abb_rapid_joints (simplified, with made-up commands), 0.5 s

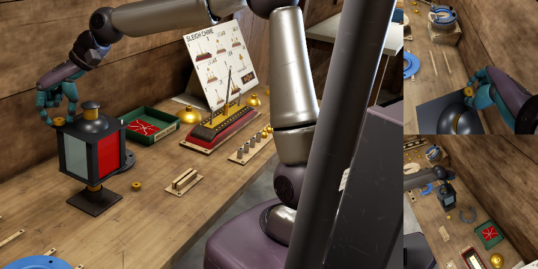R joints 7 28 37 86 9 41 -43, 545 265 234, -1 0 -100, 49 87 0, 15, tips 10 25 125, 21 66 126, 7 45 70, -10 42 61, -21 40 56. Torso joints 646. Camera -295 596 665, 65 -60 -46, -64 -76 8
MoveAbsJ [7.2,27.6,37.3,86.4,8.6,41.3,-43.0], v10, fine, tool0;
g_MoveTo 15.4;
Set_thumb [10.5,25.1,125.0];
Set_index [20.9,66.3,125.6];
Set_middle [6.9,44.6,69.9];
Set_ring [-9.9,42.4,61.4];
Set_little [-21.2,40.4,55.8];
Set_torso [645.6];

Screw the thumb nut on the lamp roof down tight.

MoveAbsJ [7.2,27.6,37.3,86.5,8.6,41.2,-43.0], v10, fine, tool0;
g_MoveTo 0.0;
Set_thumb [8.7,42.1,123.4];
Set_index [24.3,49.8,122.9];
Set_middle [6.9,44.5,69.0];
Set_ring [-9.9,42.3,61.4];
Set_little [-20.8,40.4,55.9];
